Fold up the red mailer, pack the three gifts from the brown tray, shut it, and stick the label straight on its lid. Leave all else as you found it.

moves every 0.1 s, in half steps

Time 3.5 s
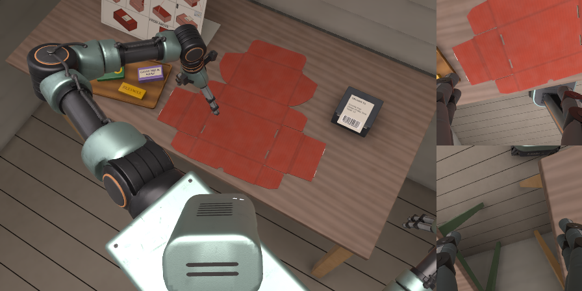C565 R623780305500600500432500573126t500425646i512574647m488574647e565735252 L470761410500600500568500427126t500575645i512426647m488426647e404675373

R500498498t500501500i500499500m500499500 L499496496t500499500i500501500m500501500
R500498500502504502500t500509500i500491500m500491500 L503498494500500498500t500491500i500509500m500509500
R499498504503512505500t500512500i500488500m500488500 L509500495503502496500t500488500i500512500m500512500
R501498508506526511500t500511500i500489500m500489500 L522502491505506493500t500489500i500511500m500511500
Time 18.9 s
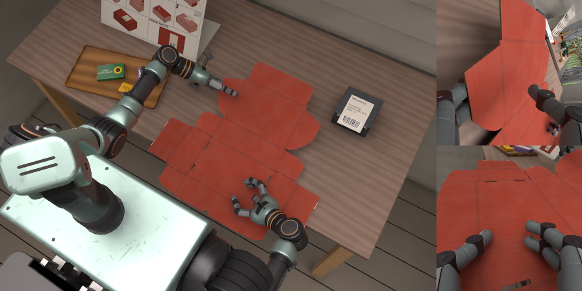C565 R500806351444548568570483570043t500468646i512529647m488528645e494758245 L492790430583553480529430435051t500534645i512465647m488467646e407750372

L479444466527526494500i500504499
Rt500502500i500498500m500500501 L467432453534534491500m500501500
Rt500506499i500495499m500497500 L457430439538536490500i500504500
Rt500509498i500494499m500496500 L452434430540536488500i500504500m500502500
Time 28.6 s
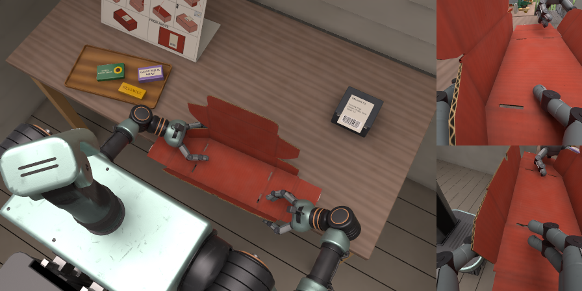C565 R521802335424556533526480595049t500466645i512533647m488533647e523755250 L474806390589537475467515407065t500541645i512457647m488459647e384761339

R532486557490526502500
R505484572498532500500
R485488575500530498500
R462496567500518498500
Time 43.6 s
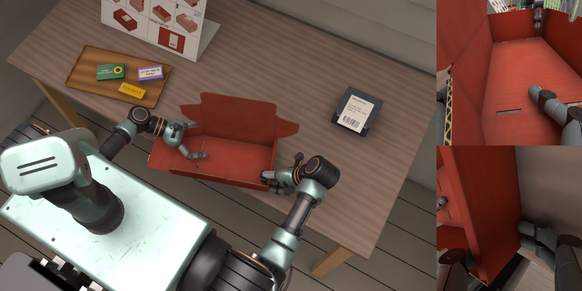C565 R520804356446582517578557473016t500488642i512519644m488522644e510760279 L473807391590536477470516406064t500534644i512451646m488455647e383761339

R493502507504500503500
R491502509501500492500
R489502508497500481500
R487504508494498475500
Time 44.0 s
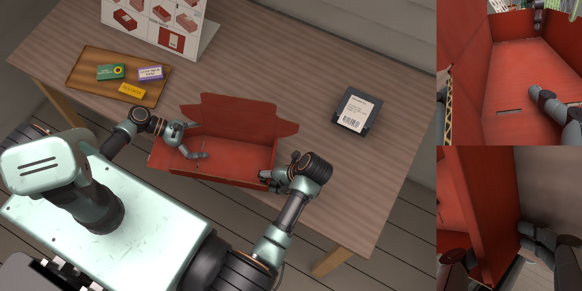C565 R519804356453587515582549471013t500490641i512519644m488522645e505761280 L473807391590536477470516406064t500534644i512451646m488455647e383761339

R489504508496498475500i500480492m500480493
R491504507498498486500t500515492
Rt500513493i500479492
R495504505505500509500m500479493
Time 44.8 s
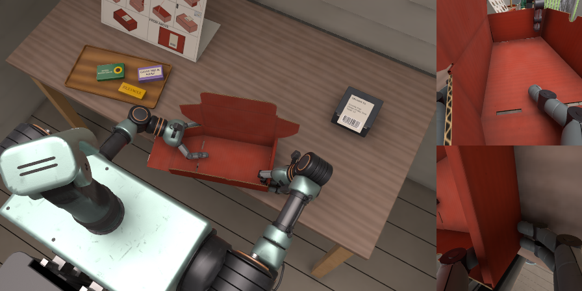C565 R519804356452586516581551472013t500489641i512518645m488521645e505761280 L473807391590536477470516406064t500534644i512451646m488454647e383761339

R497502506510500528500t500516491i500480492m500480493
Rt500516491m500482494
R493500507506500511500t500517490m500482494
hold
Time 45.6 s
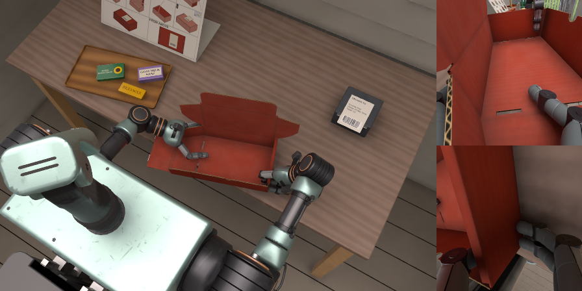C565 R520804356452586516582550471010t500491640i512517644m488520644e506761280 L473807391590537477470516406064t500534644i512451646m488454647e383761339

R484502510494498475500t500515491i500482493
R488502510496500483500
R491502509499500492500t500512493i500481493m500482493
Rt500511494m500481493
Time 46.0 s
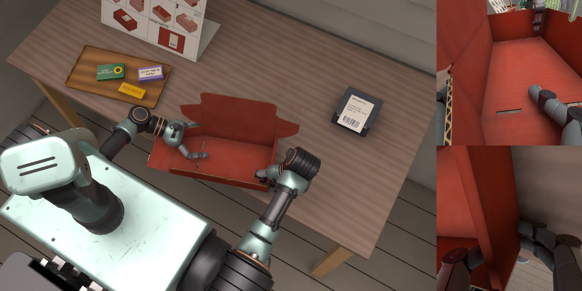C565 R519805357467594511588535469007t500494639i512517644m488520644e497761283 L473807391590536477470516406064t500534644i512451646m488454647e384761339

hold
hold
R493500507 L501516490
L499512492
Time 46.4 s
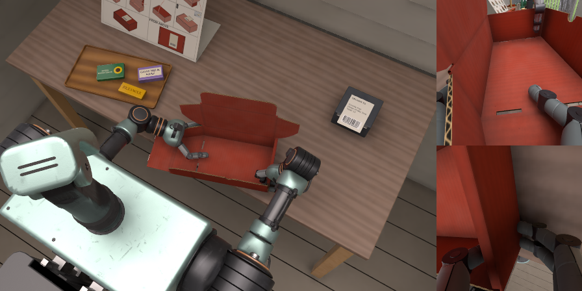C565 R519805357466594511588535469007t500494639i512517644m488520644e497761283 L473807391590537477470516406065t500534644i512451646m488455647e383761339

L497502495
R491500505 L492492501507510507500
R488500496503502505500t500515492i500478491m500478492 L484484512506516511500
R486500486502508502500 L476480523506522515500
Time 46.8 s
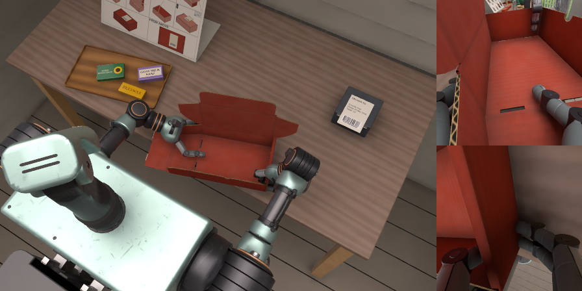C565 R518805357465593512587537468007t500492640i512515644m488518644e496761283 L470805393587540472464515408067t500541645i512455647m488458647e382760341

R479500464502520502500t500517491 L470482528505526519500
R472500447502530502500t500518490i500480492 L467482531506526517500t500504500i500499500m500497500
R465500440502534502500t500519490m500479492 L470484528504522515500m500496500
R464500442500532500500t500517492i500481493m500481493 L474486522502518512500t500503500
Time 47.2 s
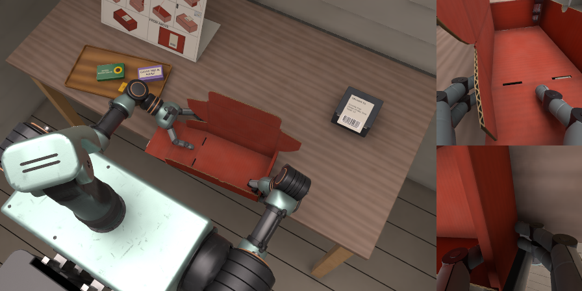C565 R512804347469593520579537451006t500492641i512514645m488517645e488761271 L464802399576550460448512416071t500545645i512456647m488457647e383758352

R472500457500524500500t500512495i500485494m500486495 L483492516501512508500t500502500m500497500
R484500473500516502500t500511495i500486494m500487495 L491494509499506506500
R494500489t500513493i500485493m500486494 L495498503
R499500496t500513494i500486495m500487495
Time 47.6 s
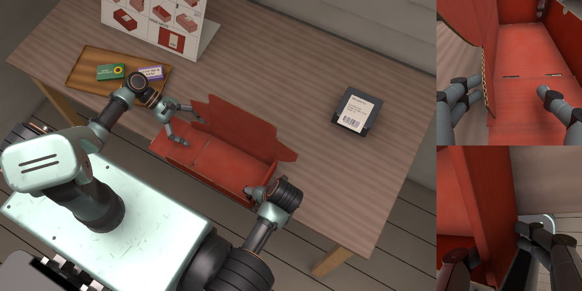C565 R509804342470593523573537443007t500491642i512514645m488517645e482760264 L462802401573553457444510418073t500546645i512456647m488455647e384757356

Rt500514494m500486495
L500498498
Ri500485494m500485495
Rt500516492i500483493m500484494
L501498496
Rt500518491i500482493m500483493
Rt500520488i500480491m500480491
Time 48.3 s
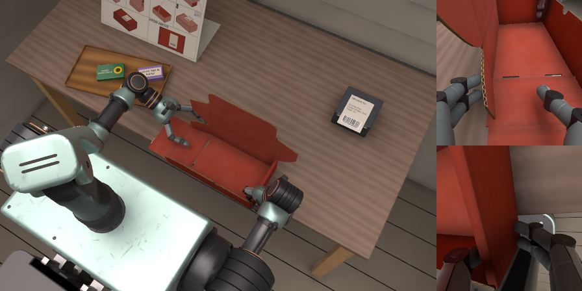C565 R509804342470593522574537443007t500491642i512514646m488517646e482760264 L462801400573553457444510418074t500546645i512456647m488455647e384757356

Rt500523486i500478489m500478490
hold
Ri500477489m500478490
R498498500502498500500t500512495i500488496m500488496
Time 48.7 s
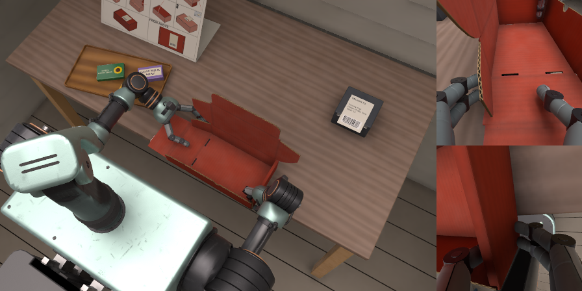C565 R509804342470593522574537443006t500492642i512514646m488516646e482760264 L462801400573553457444510418074t500546645i512456647m488455647e384757356

R499494504502492502500t500499500i500500501m500501500
R501482506503490505500t500498500i500501500m500502500
R503468507507492509500t500498500i500502500m500503500
R505452507508496513500t500498499i500503499m500503499
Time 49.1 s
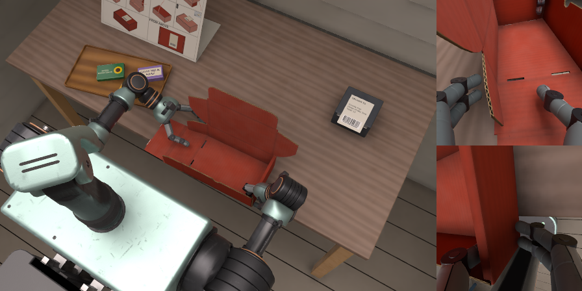C565 R509800344465591523575542449012t500488643i512517647m488519646e485761265 L462802401573553457444510418074t500546645i512456647m488455647e384757356

R509436507512498516500t500490501i500508500m500508500
R511434508518494517500t500477502i500518500m500516501
R509446507526484516500t500469502i500524500m500523501
R509458509536474516500t500472502i500524500m500523501
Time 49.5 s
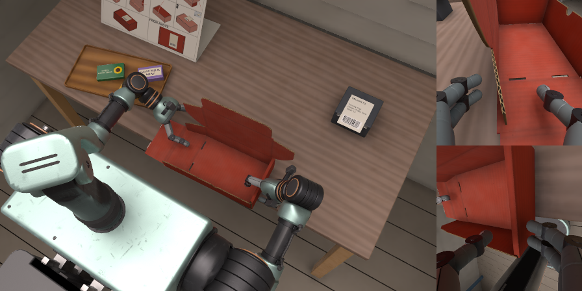C565 R510788346454582533573556462054t500464645i512535647m488536647e498762261 L462801400573553457444510418074t500546645i512456647m488455647e384757356

R508468511547464513500t500483501m500515500
R508474511553458512500
R506482513553458510500
R504488511558462505500
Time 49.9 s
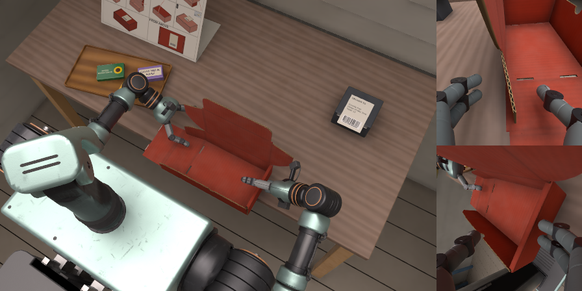C565 R512783349437564544574567506077t500453646i512547647m488547647e513759254 L462801400573553457444510418074t500546645i512456647m488455647e383757356

R503496509561470499500
R501502504564476493500
R501504504566478492500
R499508504568478492500
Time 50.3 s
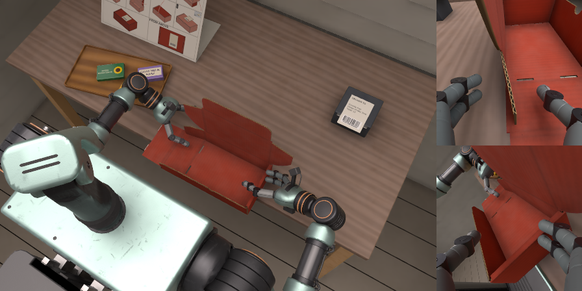C565 R512783351430544557571552547077t500452646i512547646m488547647e516756247 L462801400573553457444510418074t500546645i512456647m488455647e383757356

R501508506566478492500
R501510508566476492500
R501508508566476492500
R501508508564478491500
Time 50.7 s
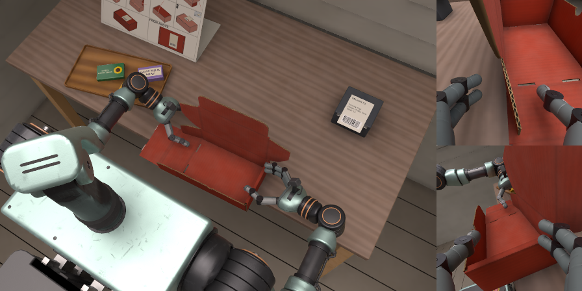C565 R513784353422521560563519575077t500452646i512547646m488547647e516757251 L462801400573553457444510418074t500546645i512456647m488455647e384757356

R501508506560482491500
R501510504546486493500
R500514502527490496500
R500518500512494498500
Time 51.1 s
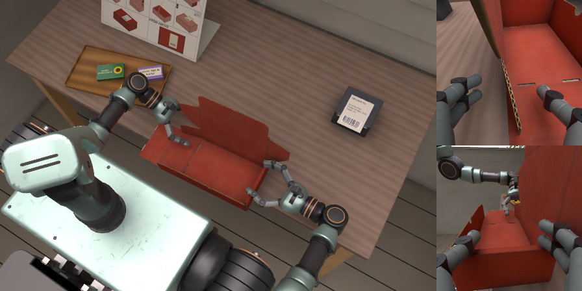C565 R513787354418507556556494583077t500452646i512547646m488547647e517759258 L462801400573553457444510418074t500546645i512456647m488455647e383757356

R498522500
R498526500
R498528498
R499530496
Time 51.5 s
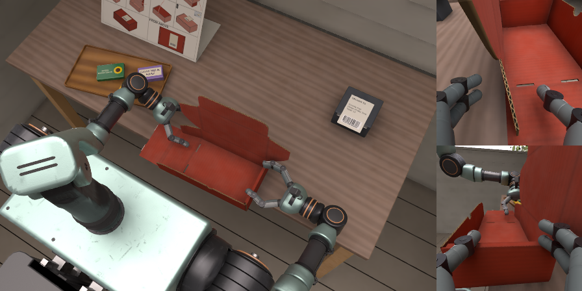C565 R513789354417505556555490583077t500453646i512547646m488548647e517759262 L462801400573553457444510418074t500546645i512456647m488455647e384757356

R502528498492498499500
R504526501492496499500t500498500
R504526501492494501500m500499500
hold
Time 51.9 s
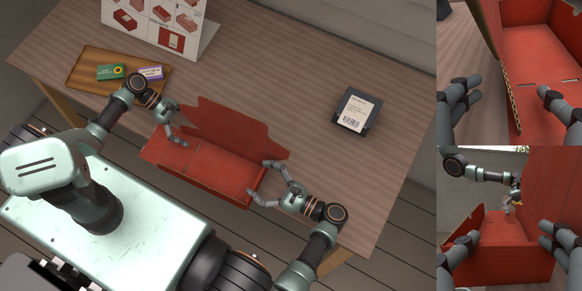C565 R513789355416504554553490584077t500452646i512547646m488547646e517759264 L462801400573553457444510418074t500546645i512456647m488455647e384757356

R502526498490498499500
Rt500499499
R503526496
hold
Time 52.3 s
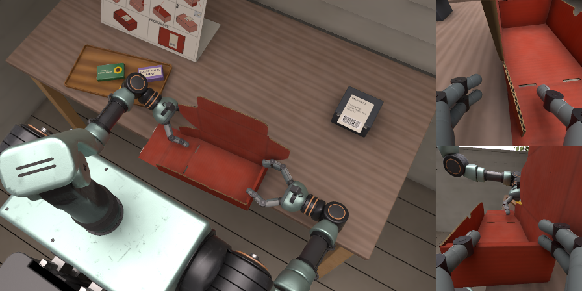C565 R513789355416505553553489584078t500452645i512547646m488547646e518759265 L462801400573553457444510418074t500546645i512456647m488455647e384757356

hold
R501510494
R499496496492498501500m500500501
R488492502494490501500
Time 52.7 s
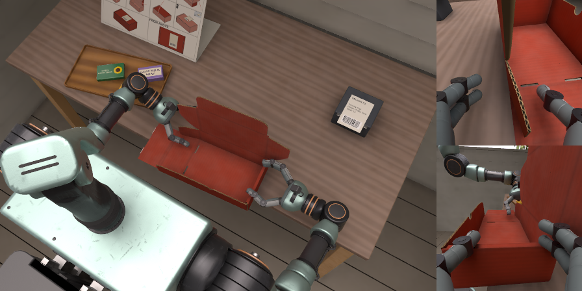C565 R513789355415506553552491585078t500452645i512547646m488548646e517759264 L462802400573553457444510418074t500546645i512456647m488455647e384757356

R477494507496484501500 L500498498
R479508505496488501500
R488520500498494500500t500501501m500499500
R496524497
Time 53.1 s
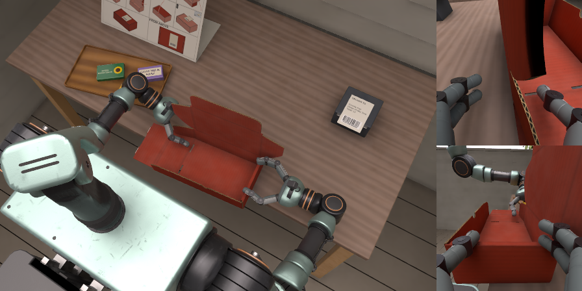C565 R509789356411506546545490589078t500452645i512547646m488548647e517759269 L462801400573553457444510418074t500546645i512456647m488455647e383757356

R499528496
R500526498494502501500
R500526498492506499500m500497500
R502526498492510499500
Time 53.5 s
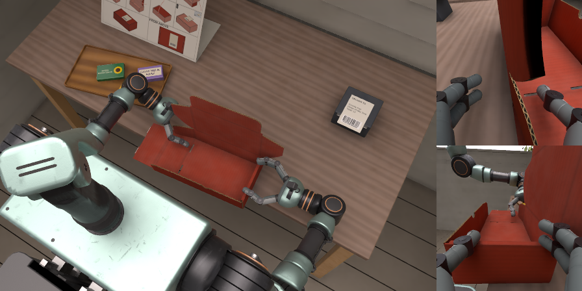C565 R509789356412505547546490588078t500452646i512547646m488548647e517759269 L462801400573553457444510418074t500546645i512456647m488455647e384757356

R502526498492510499500
R502526498492510499500
R502526498492510499500
Rm500497500
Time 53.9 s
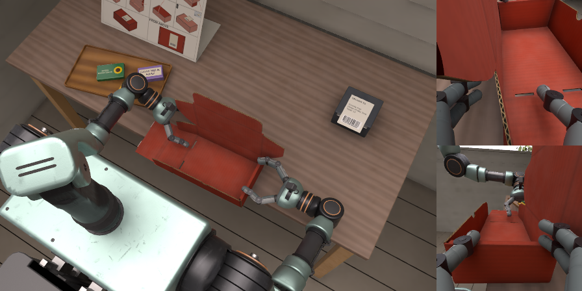C565 R509789357415505552551490585078t500452646i512547646m488548647e516760267 L462801400573553457444510418074t500546645i512456647m488455647e384757356

hold
hold
hold
hold
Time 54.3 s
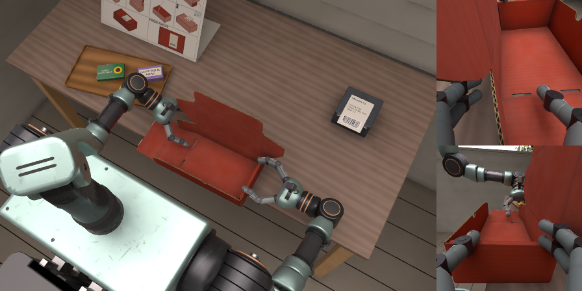C565 R510789357415505552552490585078t500452646i512547646m488548647e515760267 L462801400573553457444510418074t500546645i512456647m488455647e384757356

L490500502t500505500i500494500m500495500
Rt500500499 L473500504500498500500
Rm500496499 L451500505500496500500
L437500501500494500500
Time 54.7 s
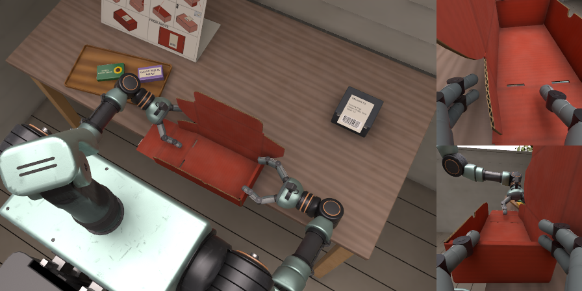C565 R510789357415505553552490585078t500452645i512547646m488547646e515760266 L454801401574553458445510417083t500550645i512450647m488451647e378756356

Rm500496500 L446502480
L470500455500498500500
L492500444
Rt500500501 L507500442
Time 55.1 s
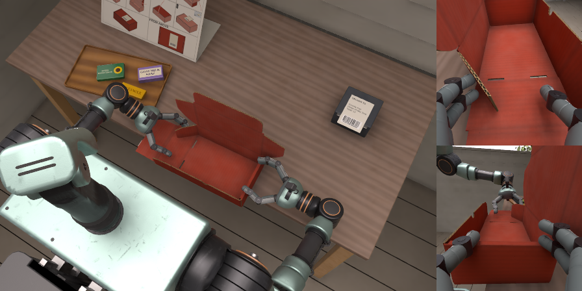C565 R510789357415505552552489585078t500452645i512547646m488548646e515760266 L448801392575553460447511416085t500551645i512447647m488450647e367755349

L531500452i500503500
L546500464
L539500480i500506500
L515500496
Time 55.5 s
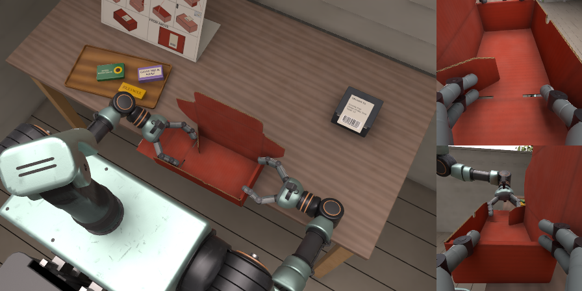C565 R510789357415505552552490585078t500452646i512547646m488548646e516760267 L455801385575553460447510416083t500551645i512451646m488450647e371757342

Rm500495500 L480500515
L449500531
L425498539
L415498538i500498500
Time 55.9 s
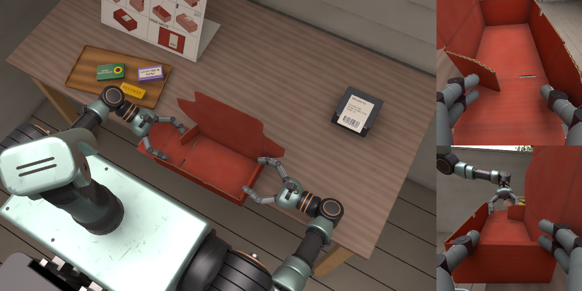C565 R510789357415505552552490585078t500452646i512547646m488547646e515760267 L443801391574553459447511416082t500551645i512452646m488450647e364754347

L420500508
L435502476
L473502453
L513502451
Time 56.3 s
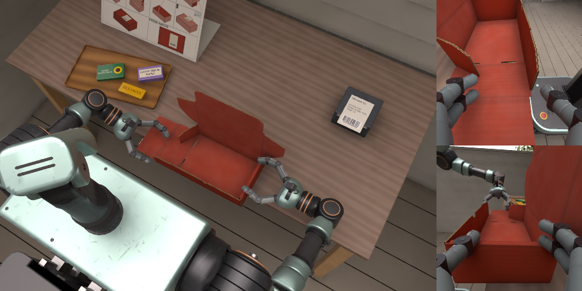C565 R509789357415505553552490585078t500452646i512547646m488548646e515760266 L432801386575553460447511416083t500551645i512451646m488450647e351747346

Rm500495501 L546500475
Rm500494501 L558500505
L556500531
L551502538
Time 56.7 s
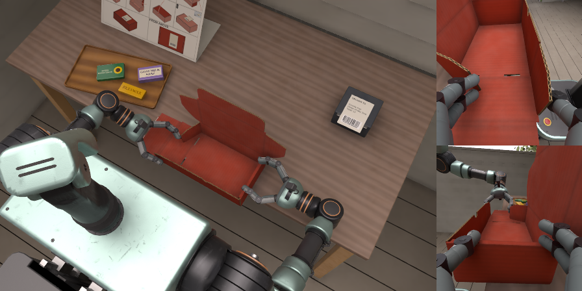C565 R510789357416505553553490584078t500453646i512547646m488548647e515760266 L443802388575553459447511416082t500551645i512454646m488450647e359752344

L556500519i500497500
L564500493i500494500
Rm500492500 L568500476i500494500
L565498469i500496500
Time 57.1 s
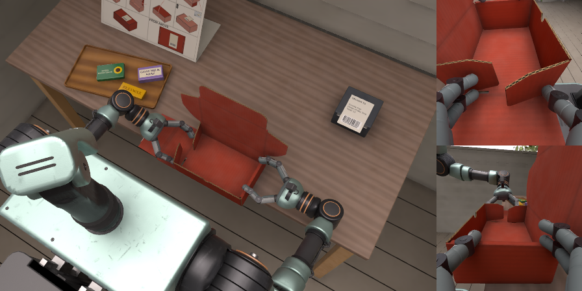C565 R510789357416505554553489584077t500454646i512547646m488549646e515760266 L454802386574553459446510416086t500554645i512451646m488450647e370757344

L559498470
Rt500497500m500491500 L554500476499498496500t500496501
L545502481497498495500
Rt500497500m500491501 L535502485497498495500
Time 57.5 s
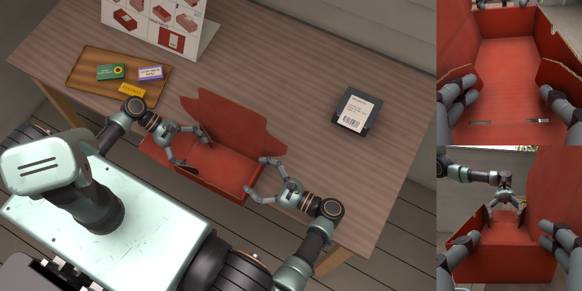C565 R510789357415505553552489585078t500453645i512547646m488548646e516760266 L464802381575551459447510416083t500549646i512449646m488450647e379760339

Rm500491501 L516500488
Rm500491501 L497500493500500500500t500501500
Rm500491500 L477498507502500502500t500502500
Rm500491500 L463496521503500505500i500500501
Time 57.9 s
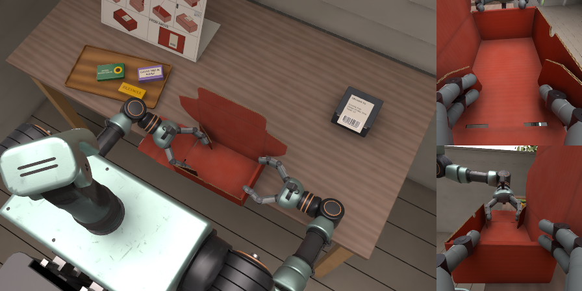C565 R510789357415505553552489585078t500452645i512547646m488547647e516760266 L462801381576551459447511416083t500549646i512449646m488450647e378760338

Rt500498500 L460496526501500504500t500503500
L464498525
L468498522
L467496519502500500500i500500499
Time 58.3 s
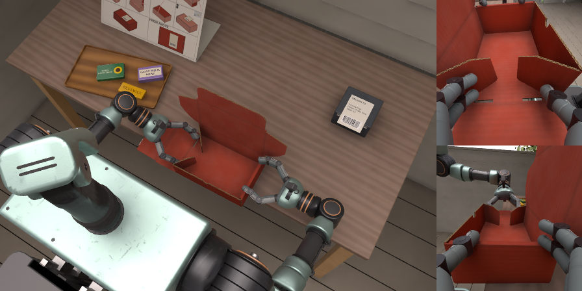C565 R510789357415505553552489585078t500451645i512547646m488547647e516760266 L455801386575553459447511416084t500551646i512449647m488450647e372758342

L461490520506502503500t500502499
L457486520510504503500t500500499
Rt500499500 L461486516510504503500t500499500
L472490512508504503500
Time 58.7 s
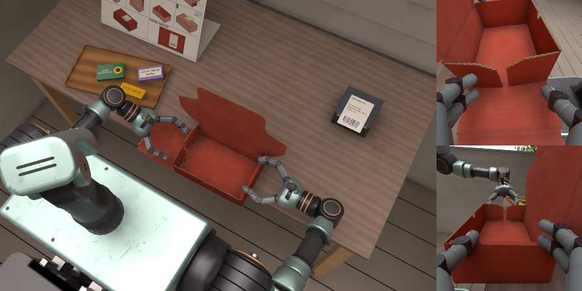C565 R510789357415505553552489585078t500451645i512547646m488547647e515760266 L446798389573557461445515418085t500552645i512449646m488450647e363754346

L487494506i500501500
Rm500492499
hold
Rt500499500
Rt500501500m500493500 L502500502
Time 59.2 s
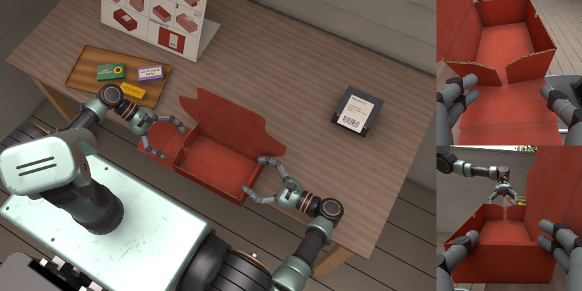C565 R510789357415505553552489585078t500451645i512547646m488546646e515760266 L445798390572557461444515418084t500551646i512450646m488450647e361753346

hold
L496502499504502499500t500492500i500509500m500507500
L484504496511504494500t500489500i500512500m500511500
Rm500494500 L461506488522508487500t500489500i500512500m500511500
L436510480536514479500t500493500i500511500m500512500
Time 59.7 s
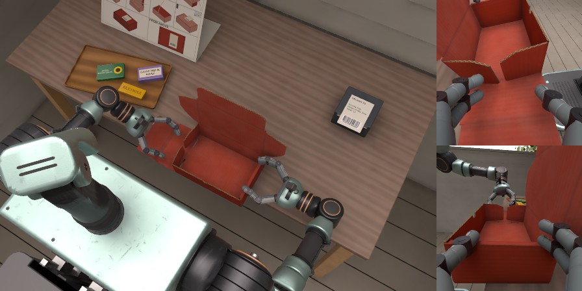C565 R510789357415505553552490585078t500451645i512547646m488546646e515760266 L441798389574557464443524422065t500542646i512460646m488459647e355750345

Rt500501500 L417514473546520475500t500496500i500505500m500505500
L409516470551522471500t500496500i500505500m500505500
Rt500501500 L411520472553524472500t500495500i500502500
L418530478555524472500t500497500i500502500m500503500
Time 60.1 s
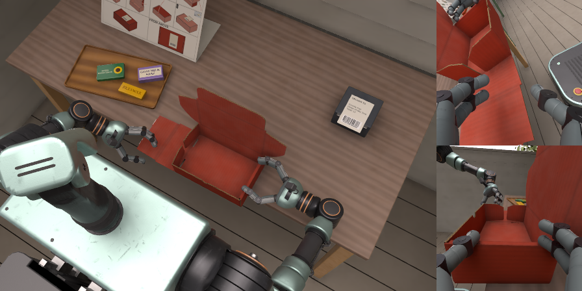C565 R509789357415505553552489585078t500452645i512547646m488547646e515760266 L423802383580553471441559446054t500537646i512466647m488465647e336735342

L430540483557526472500t500491498i500507499m500508498
L445552492556528474500t500499500i500501500m500501500
Rm500494501 L458564498556530478500
L469576503551528481500
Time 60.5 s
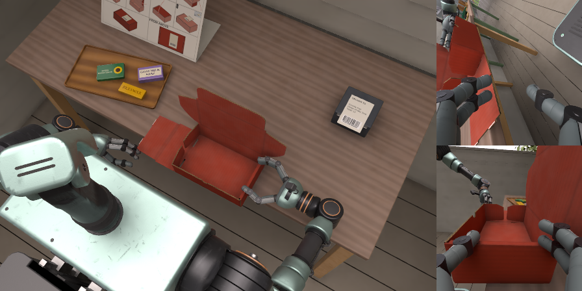C565 R509789357415505553552489585078t500452645i512547646m488547646e515760266 L411810381584548475447583480046t500532645i512469646m488469646e335735339

L486582510543522486500
L505584523529516492500i500499500
L523562536519510497500
Rm500493500 L535516548508506501500
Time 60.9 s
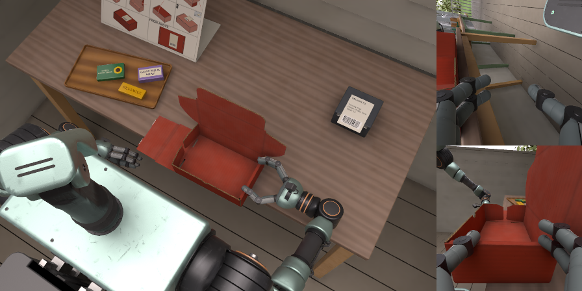C565 R509789357415505553552489585078t500452645i512547646m488547647e515760266 L408827384586546476455589510050t500534646i512468646m488467647e350747342

Rt500501501 L532470545
L516436529501502504500
L507418509501506504500
L510412500501512506500
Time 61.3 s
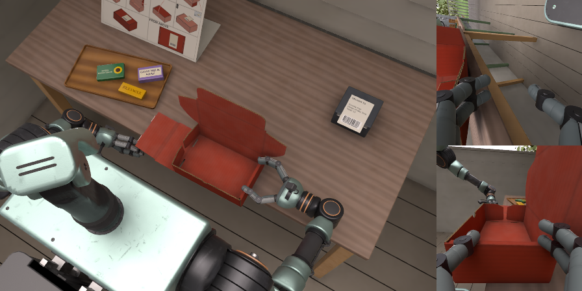C565 R510789357415505553552489585078t500452646i512547646m488547647e515760266 L413817391584548474454587515050t500534646i512467646m488467647e345743344

Rt500501500 L523418497501514504500m500499499
L533420497501516504500
L544430507500516502500
L555448526498516500500
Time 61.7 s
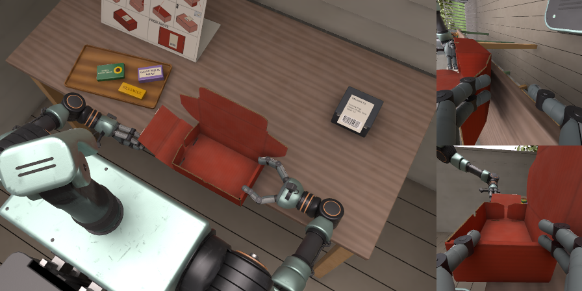C565 R510789357415505553552489585078t500452646i512547646m488547647e516760266 L418801391579552466453586521049t500534646i512468646m488467646e339736348

Rt500501499 L567458536499514496500
Rm500493500 L574460529497514493500
L575464513495512493500
L577470499493508491500i500498501m500500501
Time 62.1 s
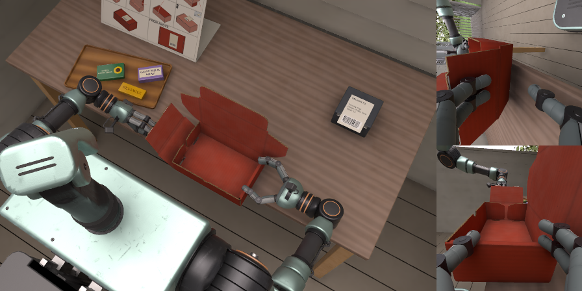C565 R510789357416505553553490584078t500452645i512547646m488547646e515760266 L432793396577548457458588523050t500534646i512468646m488467646e351745353

Rt500501500 L574478489493502491500
L570490480495500491500
L564498475497500493500i500498500
L559504472499500496500
